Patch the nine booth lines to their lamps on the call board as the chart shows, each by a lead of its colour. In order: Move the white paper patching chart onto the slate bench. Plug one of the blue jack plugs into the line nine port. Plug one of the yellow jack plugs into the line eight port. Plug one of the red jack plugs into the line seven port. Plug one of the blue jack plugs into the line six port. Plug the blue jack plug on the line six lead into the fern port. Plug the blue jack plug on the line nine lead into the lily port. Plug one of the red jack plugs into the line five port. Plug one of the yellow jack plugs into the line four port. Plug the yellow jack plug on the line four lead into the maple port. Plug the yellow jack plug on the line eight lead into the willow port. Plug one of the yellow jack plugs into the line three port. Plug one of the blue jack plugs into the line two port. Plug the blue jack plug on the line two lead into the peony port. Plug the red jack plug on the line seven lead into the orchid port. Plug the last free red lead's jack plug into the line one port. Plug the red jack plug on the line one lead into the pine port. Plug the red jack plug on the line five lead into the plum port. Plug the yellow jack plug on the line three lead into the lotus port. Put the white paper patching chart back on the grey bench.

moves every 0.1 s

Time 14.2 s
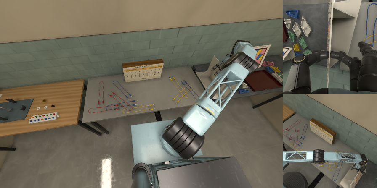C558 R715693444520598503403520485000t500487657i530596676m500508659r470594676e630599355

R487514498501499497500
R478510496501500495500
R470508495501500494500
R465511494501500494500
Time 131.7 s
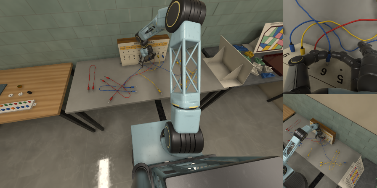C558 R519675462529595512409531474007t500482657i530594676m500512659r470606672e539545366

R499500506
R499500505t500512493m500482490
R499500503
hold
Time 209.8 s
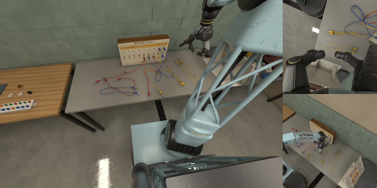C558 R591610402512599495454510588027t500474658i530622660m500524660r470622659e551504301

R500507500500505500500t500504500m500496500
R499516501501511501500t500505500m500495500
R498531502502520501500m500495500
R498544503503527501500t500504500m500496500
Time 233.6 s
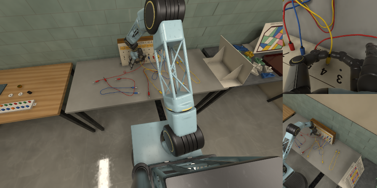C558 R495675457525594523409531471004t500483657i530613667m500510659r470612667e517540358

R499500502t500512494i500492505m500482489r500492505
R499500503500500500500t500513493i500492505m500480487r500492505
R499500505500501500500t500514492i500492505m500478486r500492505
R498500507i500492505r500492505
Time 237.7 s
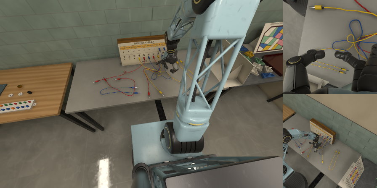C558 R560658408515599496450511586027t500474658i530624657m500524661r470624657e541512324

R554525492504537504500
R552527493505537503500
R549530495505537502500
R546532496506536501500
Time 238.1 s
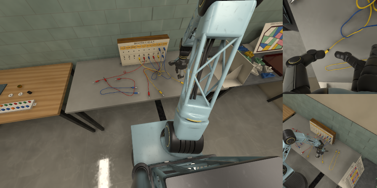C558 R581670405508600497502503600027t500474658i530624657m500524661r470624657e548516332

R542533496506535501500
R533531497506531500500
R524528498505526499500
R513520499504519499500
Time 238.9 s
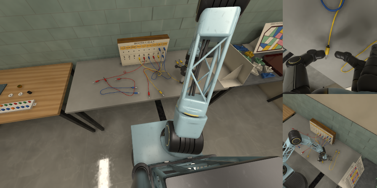C558 R595685404508600501551495586027t500474658i530624657m500524661r470624657e553524344

hold
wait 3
R499500501
hold
R500500500
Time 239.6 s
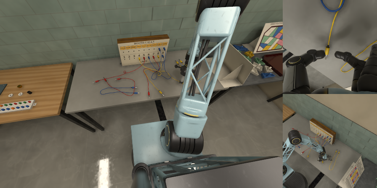C558 R595685404508600501550495586027t500474658i530624657m500524661r470624657e552524344

hold
R500501499
R499506499500498500500
R499511498500497500500
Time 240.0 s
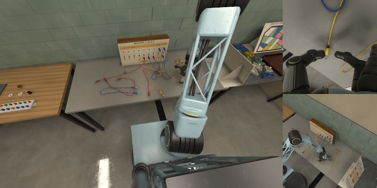C558 R595686404508600501549495587027t500474658i530624657m500524661r470624657e553525344

R499516498500497500500
R499518498
R499515499
R500510499
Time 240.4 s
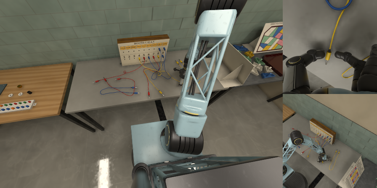C558 R594693403508600501547495588027t500474658i530624657m500524661r470624657e554528348

R500505500
R500504500
R500502500
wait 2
R500502500t500502500m500496499
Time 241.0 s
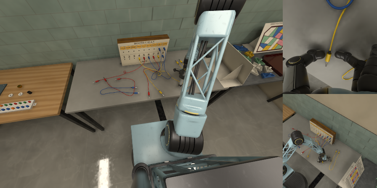C558 R594694403508600501547495588026t500475657i530624657m500524661r470624657e555529349

Rt500504500m500494499
R500503500
Rt500503501m500495500
Rt500502501m500495500
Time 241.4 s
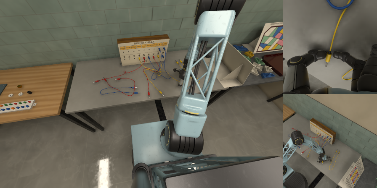C558 R594694403508600501547495588016t500478657i530624657m500518660r470624657e555529349

Rt500502501
Rt500503501m500495500
Rt500503501m500495500
Rt500499501m500499500
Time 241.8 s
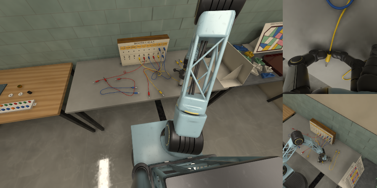C558 R594694403508600501547495588011t500480657i530624657m500514660r470624657e555529349

R501502500t500503499i500497503m500493496r500497503
R501499500t500507496i500493506m500486491r500494505
R500496500t500511494m500481488r500493506
R500492500i500492506m500483489r500492506
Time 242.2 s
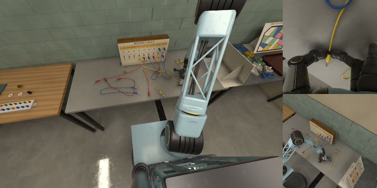C558 R594693403508600501547495588008t500481656i530618662m500512659r470619662e555528348

R500490499t500513494i500492506m500482490r500492506
R500486500i500492506r500492506
R500483500i500492505r500492505
R500482500i500492505m500481489r500492505
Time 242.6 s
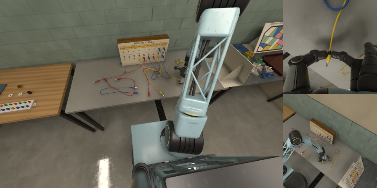C558 R594687403508600502547495588007t500482657i530609669m500512659r470609668e554525345

R500484500i500492505r500492505
R500490501i500492505r500492505
Ri500493504r500492505
Ri500496502r500492504
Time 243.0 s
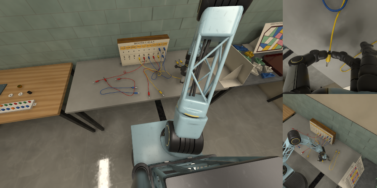C558 R594684403508600502547495588007t500482657i530600674m500512659r470600674e553523342

hold
Ri500498501
Ri500498501r500498501
R500495500500499500500
R499486500500498500500
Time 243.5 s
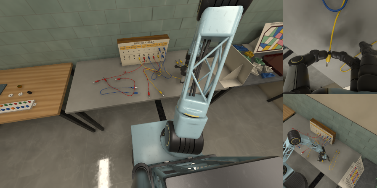C558 R594683403508600501547495588007t500482657i530598675m500512659r470595676e553523342

R497477501500495500500
R493471502500488500500
R487471504499480500500
R481473506499473500500
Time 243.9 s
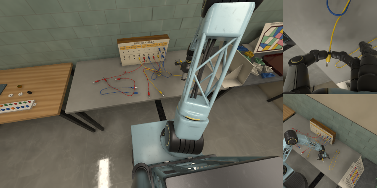C558 R591672404508600503531495595007t500482657i530598675m500512659r470595676e551517334

R477473508499468500500
R474469509498465499500
R473465509498464499500
R473464510498464499500
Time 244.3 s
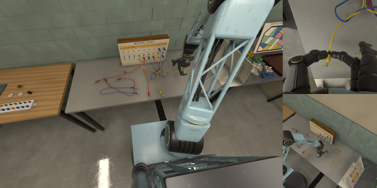C558 R581660408508600505483497598007t500482657i530598675m500512659r470595676e551512324

R475465509498464500500
R477467509499465500500
R479466510499469500500
R480463511499474500500
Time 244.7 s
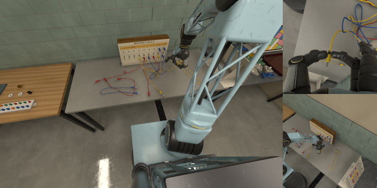C558 R571645412506600506438499578007t500482657i530598675m500512659r470595676e550508316

R480464516499480500500
R477471523499487499500
R472484531499489499500
R467499537498485498500
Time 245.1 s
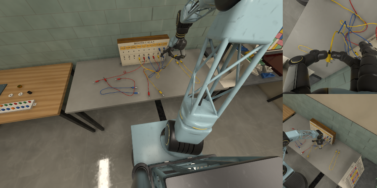C558 R561633421506600507421501561007t500482657i530598675m500512659r470595676e549508316

R467511537496479496500
R468519533495473493500
R468524531495469491500
R468525531496467489500
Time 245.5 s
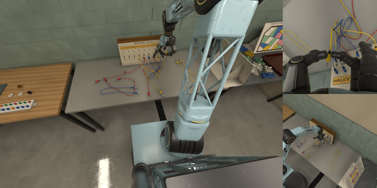C558 R548640435513599503405512528007t500482657i530598675m500512659r470595676e545516332

R469525530497468488500
R471522526499470489500
R475518524501474492500
R481515525501479494500
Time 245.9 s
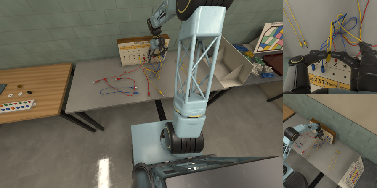C558 R537649447526596508405527486007t500482657i530598675m500512659r470595676e539524344

R487512524501486496500
R492509519
R497505512502498500500
R500502506
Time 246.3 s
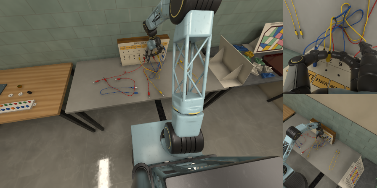C558 R533653455528595512408530474007t500482657i530598675m500512659r470595676e536529350

hold
hold
hold
hold
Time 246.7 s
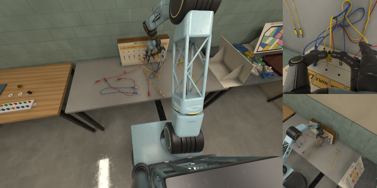C558 R533653456528595513408530474007t500482657i530598675m500512659r470595676e536529350

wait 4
R500500501
R500500503500500499500
R499500505
R498500505
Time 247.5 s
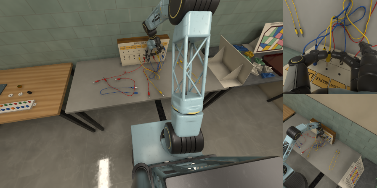C558 R533653457529595513409531474007t500482657i530598675m500512659r470595676e536530351

R499500505
R499500505
R499500505
R499500505
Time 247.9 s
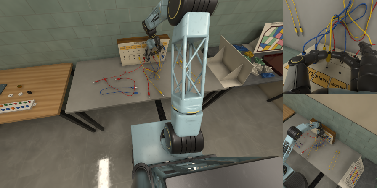C558 R532653459529595513409531474007t500482657i530598675m500512659r470595676e536531352

R499501505
R499502505
R499501505
R500501504
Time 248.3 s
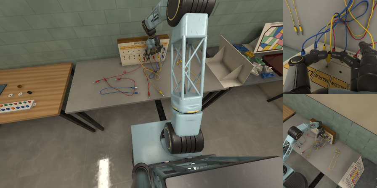C558 R532654461529595513409531474007t500482657i530598675m500512659r470595676e535532354

R500501504
R499500505
R499499505
R499499505
